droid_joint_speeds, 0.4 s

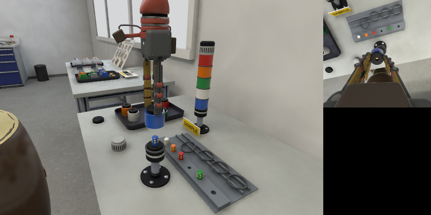R joints 33 2 31 106 1 42 0, 429 -252 229, 1 1 -100, -56 -83 -1, 43. Torso joints 208. Camera 93 -549 405, 71 58 -39, 63 -77 1

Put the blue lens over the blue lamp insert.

[0.06, 0.06, -0.01, 0.05, 0.00, -0.10, -0.06, 0.74, 0.000]
